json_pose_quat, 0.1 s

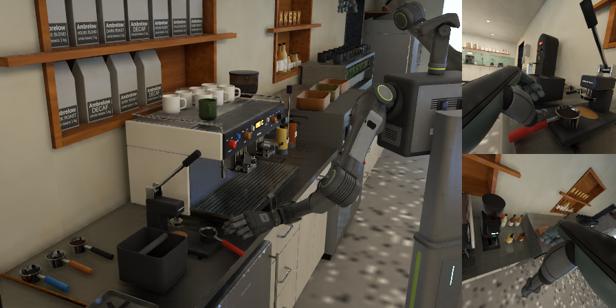R 699 8 882, 0 0 -100, 100 0 0, 114, tips 18 -13 147, 25 124 148, 5 125 149, -15 125 145, -33 123 122. L 94 832 92, 35 77 -53, 58 -62 -53, 29, tips 18 -33 148, 28 -80 149, 8 -80 149, -11 -48 78, -25 -47 71. Camera -1355 1319 892, 90 -31 -31, -32 -95 0
{"right": {"position": [0.699, 0.008, 0.882], "rotation": [0.000, -0.707, -0.707, 0.002], "gripper": 0.114, "thumb": [0.018, -0.013, 0.147], "index": [0.025, 0.124, 0.148], "middle": [0.005, 0.125, 0.149], "ring": [-0.015, 0.125, 0.145], "little": [-0.033, 0.123, 0.122]}, "left": {"position": [0.094, 0.832, 0.092], "rotation": [0.382, -0.850, -0.207, -0.297], "gripper": 0.029, "thumb": [0.018, -0.033, 0.148], "index": [0.028, -0.080, 0.149], "middle": [0.008, -0.080, 0.149], "ring": [-0.011, -0.048, 0.078], "little": [-0.025, -0.047, 0.071]}}

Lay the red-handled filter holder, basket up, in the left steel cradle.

{"left": {"position": [0.112, 0.838, 0.072], "rotation": [0.386, -0.846, -0.211, -0.300], "gripper": 0.027, "thumb": [0.018, -0.034, 0.148], "index": [0.028, -0.081, 0.149], "middle": [0.008, -0.081, 0.149], "ring": [-0.012, -0.048, 0.078], "little": [-0.025, -0.046, 0.071]}}
